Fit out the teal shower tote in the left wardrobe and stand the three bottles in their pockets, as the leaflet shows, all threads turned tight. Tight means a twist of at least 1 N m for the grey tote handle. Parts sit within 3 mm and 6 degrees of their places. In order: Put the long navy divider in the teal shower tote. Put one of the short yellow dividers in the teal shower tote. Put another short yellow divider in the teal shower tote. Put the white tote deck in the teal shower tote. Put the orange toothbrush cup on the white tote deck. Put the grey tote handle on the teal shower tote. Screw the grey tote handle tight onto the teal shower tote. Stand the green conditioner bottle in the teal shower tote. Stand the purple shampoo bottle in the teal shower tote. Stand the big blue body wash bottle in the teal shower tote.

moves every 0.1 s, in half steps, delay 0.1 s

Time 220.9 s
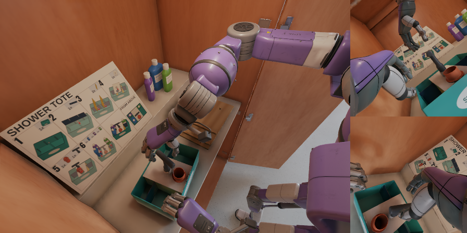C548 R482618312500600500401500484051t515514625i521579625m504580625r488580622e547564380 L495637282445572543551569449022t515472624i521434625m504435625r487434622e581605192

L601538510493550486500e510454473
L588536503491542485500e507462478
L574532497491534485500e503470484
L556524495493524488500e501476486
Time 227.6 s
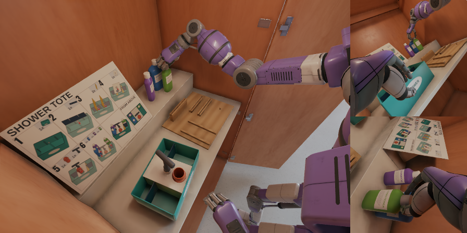C548 R479613435461581544425500434027t515523625i521565626m504565625r488565622e564598386 L522647283476581553534559426022t515472624i521434625m504435625r487434622e583595187

Rt500502500i500499500m499500500r500494500
Rt501513497i500495498m500499499
R500502500t502522495i500489497m500497498
Rt501519495m501495498
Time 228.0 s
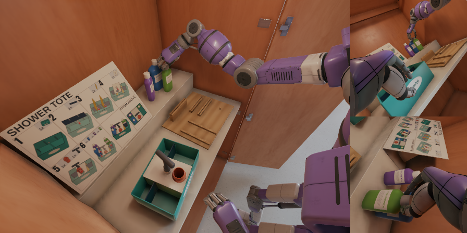C548 R480613435461581544425500434024t515525624i521564625m504565625r488560622e565598387 L522647283476581553534559426022t515472624i521434625m504435625r487434622e583595187

Ri499488497m501493498r500499500
R500498500t501518495i499487496
R502486494
R505474486t501519494m500493497
R516476463500498502500t501521494i499486496m500492497
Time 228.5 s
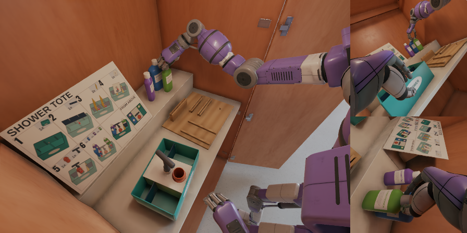C548 R480612434462581544425500434023t515526624i522564626m504564626r488559622e565599386 L521647284476581553534559426022t515472624i521434625m504435625r487434622e583595187

R526486440500496500500t502523493i499485495e530542492
R535494420500494500500t502524492i499484494m500491496
R538496407500494500500
R536500396500494500500e534556472
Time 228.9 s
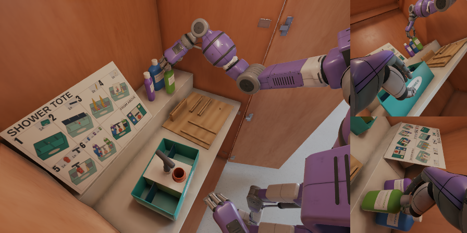C548 R485609421460581543427500432022t515526624i522563626m504564625r488559622e571609383 L521647284476581553534559426022t515472624i521434625m504435625r487434622e583595187

R528500394500494500500m501492497e535546480
R517502391498494500500e525536478
R505504387498494500500e521526481
R491504388e513514491
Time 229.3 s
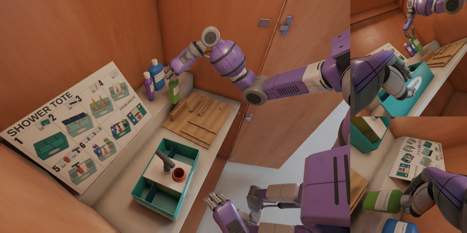C548 R490610399458581542429500430022t516527624i522563625m504564625r488559622e577617378 L522647284476581553534559426022t515472624i521434625m504435625r487434622e583595187

R483506389500496500500e503508490
R479508389498494500500e493504488
R475504389498494500500e485498489
R475504387e482490499
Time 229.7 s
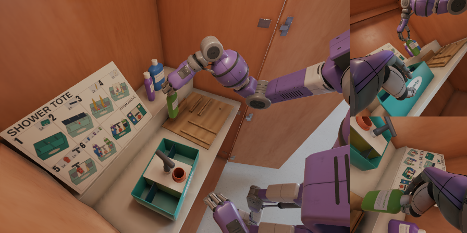C548 R486611377457581541431500427022t516527624i522564625m504564625r488559622e576618376 L521647283476581553534559426022t515472624i521434625m504435625r487434622e583595187

R475506389500496500500e480484505
R478506397e476480505
R480504409498496500500e474476508
R483504421498496500500e474476506
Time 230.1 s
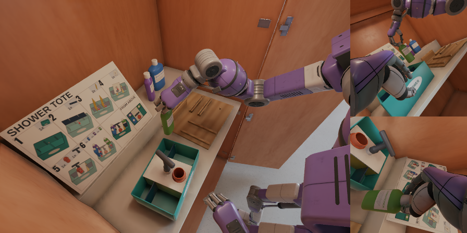C548 R481613355457581540433500426022t516527624i522563625m504564625r488559622e571614377 L521647283476581553534559426022t515472624i521434625m504435625r487434622e583595187

R486502435e476478501
R491502450e480484499
R494500466500498500500e486488501
R497500482e494494500
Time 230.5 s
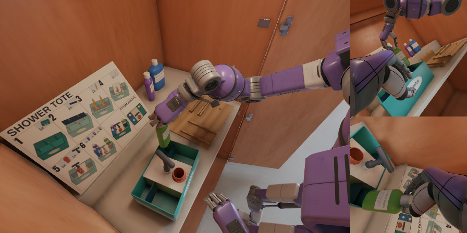C548 R479614342456581539434500425022t516527624i522563625m504564625r488559622e567611377 L521647283476581553534559426022t515472624i521434625m504435625r487434622e583595187

hold
hold
hold
R502520500498502502500t503525491i498484494m500491496
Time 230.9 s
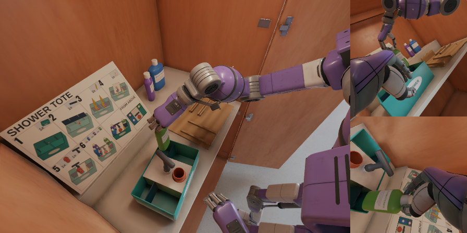C548 R478614341456581539434500425022t516527624i522563625m504564625r488559622e566610377 L521647283476581553534559426022t515472624i521434625m504435625r487434622e583595187

R502544500
R502568500498502500500
R500576500
R500576500t502526491i499482494m501490496
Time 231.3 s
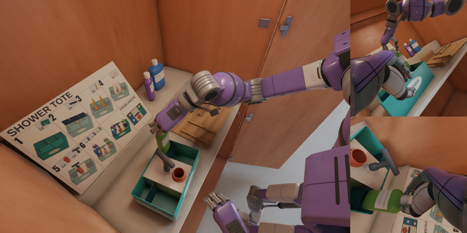C548 R478622341456581538433499426022t516527624i521564625m504564625r488559622e570614376 L521647283476581553534559426022t515472624i521434625m504435625r487434622e583595187

R500566498500500502500t501526491
R500552496
R500540496
R500520498t501525492i499483494m500491496
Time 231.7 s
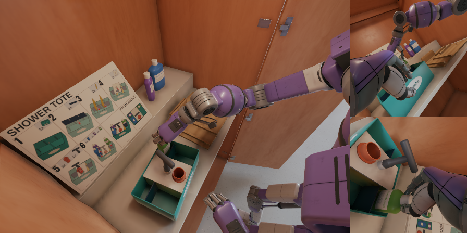C548 R478637340455581538433498426022t516527624i521564626m504564625r488559622e576620374 L521647283476581553534559426022t515472624i521434625m504435625r487434622e583595187

hold
Rt501523492i499484494
hold
R502498500t500523493
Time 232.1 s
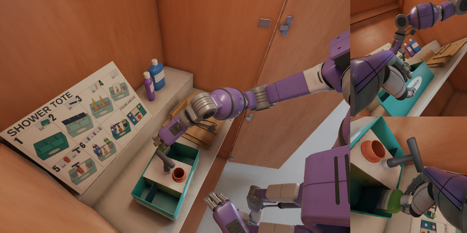C548 R478639340455581538433498426022t516527624i520564625m504564625r488559622e577620374 L521647283476581553534559426022t515472624i521434625m504435625r487434622e583595187

R506498500t500524492
R510500501t501525492i500483494
hold
R504498500
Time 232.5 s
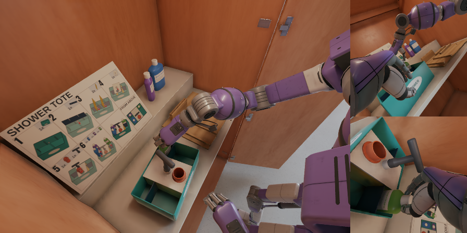C548 R479639341455581538433498426022t515527624i521564625m503564625r488559622e578621374 L521647283476581553534559426022t515472624i521434625m504435625r487434622e583595187

hold
hold
R498500496
R498500492
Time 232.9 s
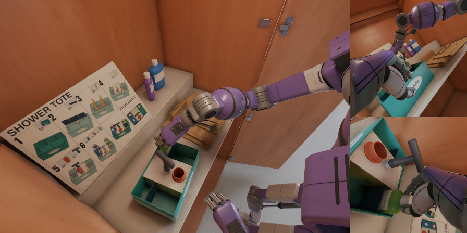C548 R480639340455581538433498426022t515527624i522563625m504564625r488559622e578621374 L521647283476581553534559426022t515472624i521434625m504435625r487434622e583595187

R498504494
R500506498
R498506500500500498500
R498502502
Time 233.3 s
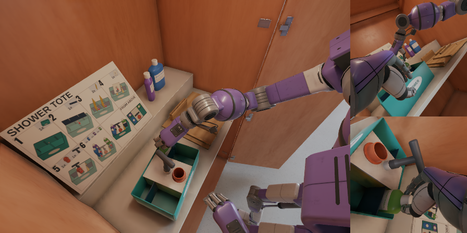C548 R479640339455581538433498426022t515527624i522563625m504564625r488559622e577621373 L521647283476581553534559426022t515472624i521434625m504435625r487434622e583595187

R496500502498500496500
R494500504498500494500t501518495i499488496m501493497
Rt500506499i500496499m500498499
Rt500499500i500501500m500501500r500501500
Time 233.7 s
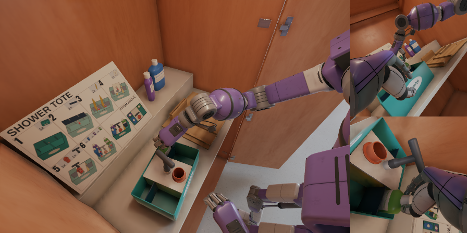C548 R478640340457583537433499426022t515526624i522563625m504564625r488559622e576620373 L522647283476581553534559426022t515472624i521434625m504435625r487434622e583595187

R500502500t500499500m500501500r500502500
Rt500499500i500502500m500502500r500503500
Rt500498500i500502500m500502500r500503500
Rt500495500i500506500m500506500r500507500
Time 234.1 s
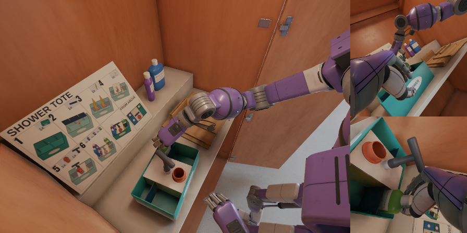C548 R478640340458583537433499426027t515524624i522566626m504566625r488561622e576620373 L522647283476581553534559426022t515472624i521434625m504435625r487434622e583595187

Rt500495500i499508500m500507500r500511500
Rt500497500i499506500r500511500
hold
hold
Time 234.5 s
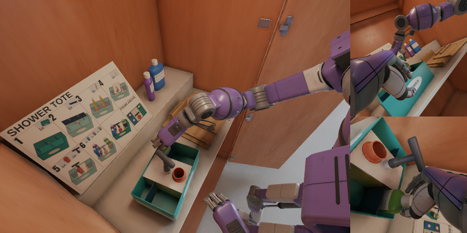C548 R478640340458583537433500426039t515520624i521573626m504573625r488572622e576620373 L521647283476581553534559426022t515472624i521434625m504435625r487434622e583595187

hold
hold
R504478496i500501500m500501500r500501500
R508454494
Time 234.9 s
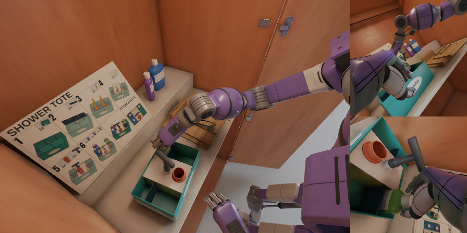C548 R478639340458583537433500426039t515520624i521574626m504574625r488574622e576620373 L521647283476581553534559426022t515472624i521434625m504435625r487434622e583595187

R508432494
R504424500t500498500i500502500m500502500r500502500
R496424526498502498500t500495500i500504500m500504500r500504500
R485430555
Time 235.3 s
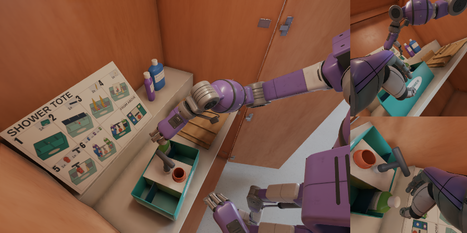C548 R479626339458583537433499426041t515519624i521575626m504575625r488576622e572617375 L522647283476581554534559426022t515472624i521434625m504435625r487434622e583595187

R479448581498504496500t500497500
R476462594496506496500
R474468602496506496500
R474470602496504496500
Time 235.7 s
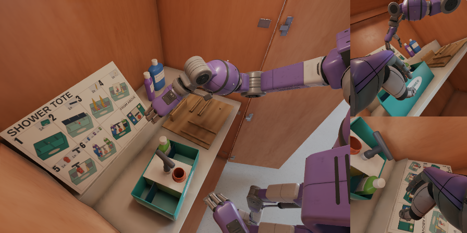C548 R475616356461585536431499428048t515515624i521578626m504578625r488578622e569609381 L521647283476581553534559426022t515472624i521434625m504435625r487434622e583595187

R472470602496504496500
R472470600496504496500
R474470602498506496500
R474470602498506496500 L500500500500502500500
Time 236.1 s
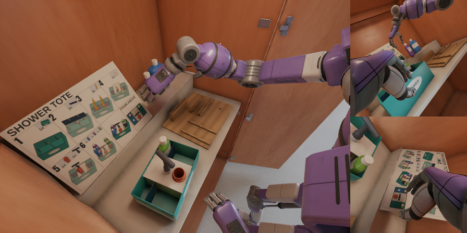C548 R469609380465587535428499430048t515515624i521578626m504578625r488579622e567598389 L521647283476581553534559426022t515472624i521434625m504435625r487434622e583595187

R474470600498506496500
R474468600496504496500
R474468600496504496500
R476470594498504496500
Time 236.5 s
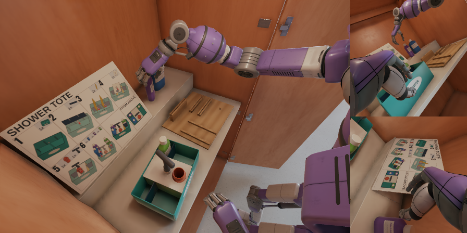C548 R465603400469589533426500432048t515515624i521578626m504578625r488579622e562586391 L521647283476581554533559426022t515472624i521434625m504435625r487434622e583595187

R479478575500504498500
R483482557500504498500
R492492529
R497496510
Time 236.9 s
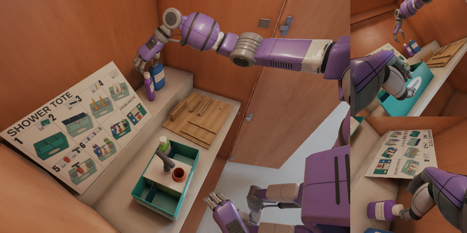C548 R461599412471590533425500434048t515515624i521578626m504578625r488579622e557575390 L521647283476581554533559426022t515472624i521434625m504435625r487434622e583595187

R500502502
hold
R500502502t500501500i500499500m500499500r500499500
R494516506
R491534511
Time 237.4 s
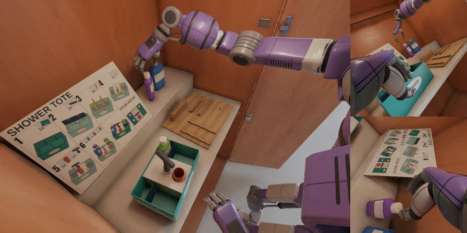C548 R461599413471590533425500434048t515515624i521578626m504578625r488578622e557575390 L522647283476581554533559426022t515472624i521434625m504435625r487434622e583595187

R485544513
R485548517
R485544517
R489534513t500503500i500497500m500497500r500497500
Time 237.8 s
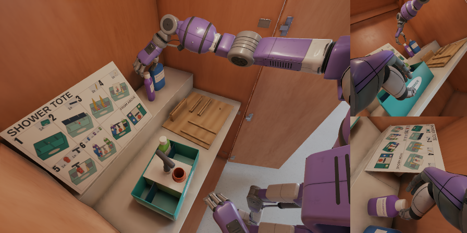C548 R459609416472590533425500434046t515516624i521577626m504578625r488578622e553573386 L521647283476581554533559426022t515472624i521434625m504435625r487434622e583595187

R492520506t500505500i500494500m500495500r500495500
R496508504m500495500r500495500
R498502502t500504500i500494500m500495500r500495500
R498502500t500504500i500494500m500495500r500495500
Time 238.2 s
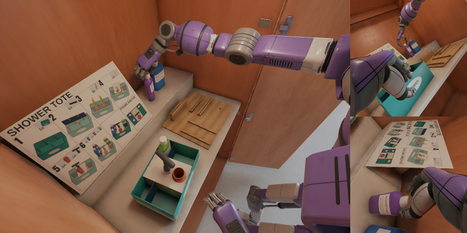C548 R457612418471590533425500434037t515520624i521572626m504573625r488573622e551570384 L522647283476581554533559426022t515472624i521434625m504435625r487434622e583595187

R500504500t500504500i500494500m500495500r500495500
Rt500504500i500494500m500495500r500495500
R500502502t500505500i500494500m500495500r500495500
Rt500499500i500494500m500495500r500495500
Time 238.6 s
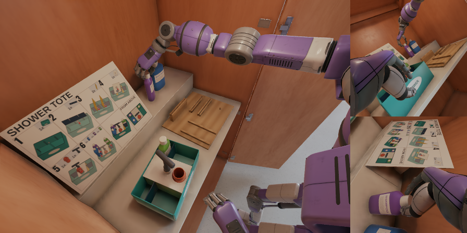C548 R457613418471590533425500434028t515524625i521566626m504567625r488568622e551570384 L522647283476581554533559426022t515472624i521434625m504435625r487434622e583595187

R498502500t500499500i500498500m500495500r500495500
Ri500499499m500494500r500495500
Rt500503500i500498499m500499500r500495500
Rt501513498i500491498m501498499r500494500
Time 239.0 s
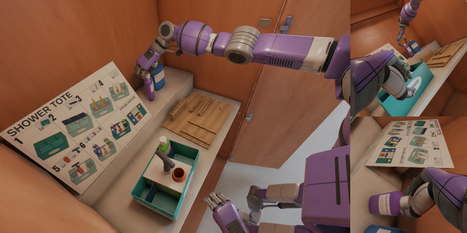C548 R457613418471590533425500434026t515522625i521563626m503562626r488561622e550569383 L522647283476581554533559426022t515472624i521434625m504435625r487434622e583595187

Rt502523494i499486496m501496497
Rt503528491i499483494m501492496
Ri499483494
Rt502527491i499481493m500490496r500499500
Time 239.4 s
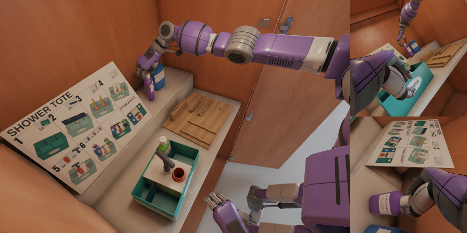C548 R457613418471590533425500434023t515525625i521562626m504563625r488556622e550569383 L522647283476581554533559426022t515472624i521434625m504435625r487434622e583595187

R502492498
R504478492
R509472479500502502500
R520480459500504502500
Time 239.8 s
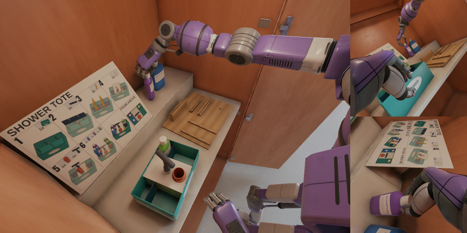C548 R457611417472590533425501434022t515526624i521562626m503562625r488555622e553574386 L521647284476581554533559426022t515472624i521434625m504435625r487434622e583595187

R531494442500504500500
R537496422498504500500
R544496407498506500500
R550498397500506500500
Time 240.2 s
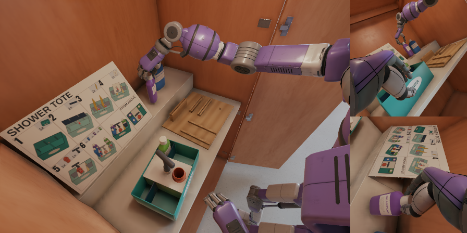C548 R464609404472590534422500437022t515526624i521562626m503562625r488555622e563590390 L521647284476581554533559426022t515472624i521434625m504435625r487434622e583595187

R546498397500506500500
R536498394498506500500
R523498388498508500500
R503498388500506498500
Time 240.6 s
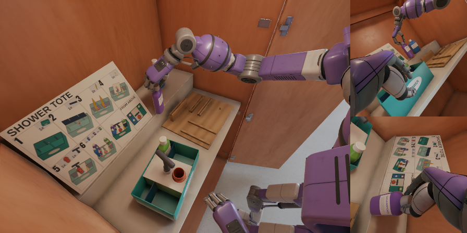C548 R472609385473590536420500440022t515526624i521562626m503562626r488555622e568598390 L522647284476581554533559426022t515472624i521434625m504435625r487434622e583595187

R483498389500506498500
R463498392
R453498395500504500500
R450498399500504500500
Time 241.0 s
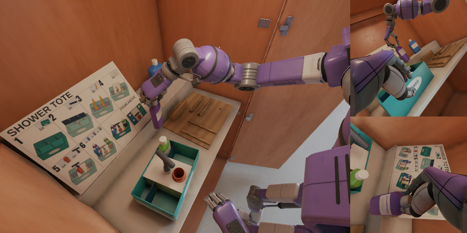C548 R468609360476590537417500444022t515526624i521562626m503562626r488555622e558599377 L521647283476581554533559426022t515472624i521434625m504435625r487434622e583595187

R452498399500504502500
R449498395500504502500e448468439
R449496395500504502500e449446451
R450496397500504500500e449430453
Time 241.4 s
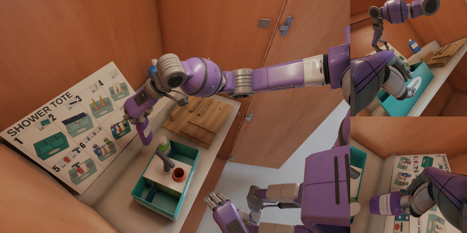C548 R457609339477590537415500447022t515526624i521562626m503562626r488555622e547593365 L522647283476581554533559426022t515472624i521434625m504435625r487434622e583595187

R452498399500504500500e453426445
R461502394498506500500e458430436
R475504393498508502500e466436436
R506508405498510502500e479452453
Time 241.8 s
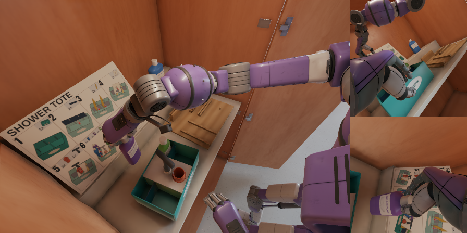C548 R448610318479590538413501451022t515526624i521562626m503562626r488555622e538578352 L521647283476581554533559426022t515472624i521434625m504435625r487434622e583595187

R533510420500510502500e488462475
R548512441500510500500e494468494
R549512457500510500500e496472504
R539508476500508500500e498486506
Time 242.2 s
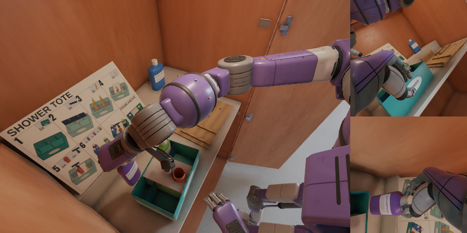C548 R455612303481590540410500457022t515526624i521562626m503563626r488555622e536572350 L522647283476581554533559426022t515472624i521434625m504435625r487434622e583595187

R529506484e500496504
R516502493498502498500
hold
hold
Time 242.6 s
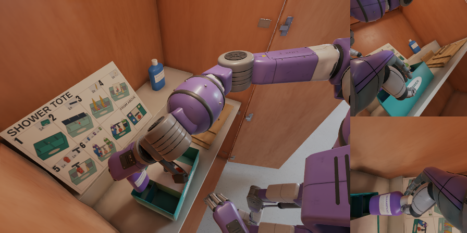C548 R460613300482590540408499460022t515526624i521562626m503563626r488555622e536571350 L521647283476581554533559426022t515472624i521434625m504435625r487434622e583595187

hold
R498518494502496500500
R498538492502494500500
R500564492500494500500
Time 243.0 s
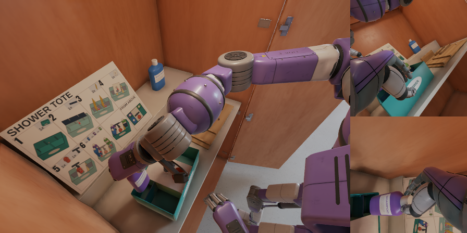C548 R459614300482590540409500459022t515526624i521562626m503563626r488555622e536572350 L521647283476581554533559426022t515472624i521434625m504435625r487434622e583595187

R500578498
R500578502
R500572502e507532492
R502554502e506524494
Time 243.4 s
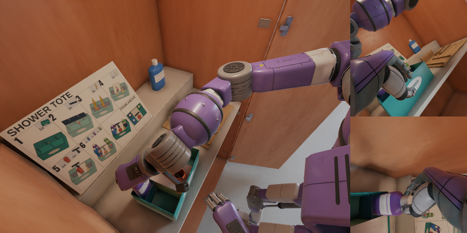C548 R459629299481590540410500457022t515526624i521562626m503563626r488555622e538580349 L521647283476581554533559426022t515472624i521434625m504435625r487434622e583595187

R502540502t501526492e508526496
R502524502e506522498
hold
hold
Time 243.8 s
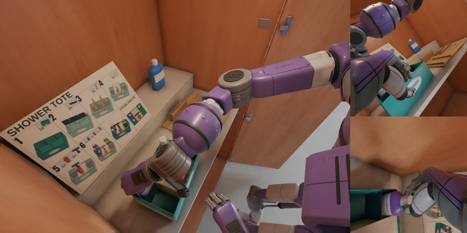C548 R459639299481590540410500457022t515525625i521562626m503563626r488555622e539585347 L521647283476581554533559426022t515472624i521434625m504435625r487434622e583595187

hold
hold
R502500500
R502502500
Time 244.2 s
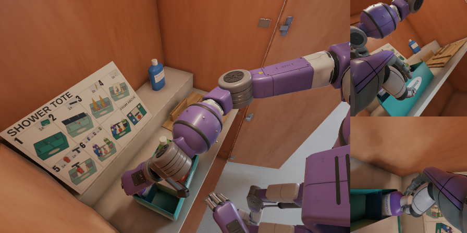C548 R459639299481590540410500457022t514525625i521562626m503562626r488555622e539585348 L521647283476581554533559426022t515472624i521434625m504435625r487434622e583595187

R502506500
R500504500
R500502502
R498500504498500498500
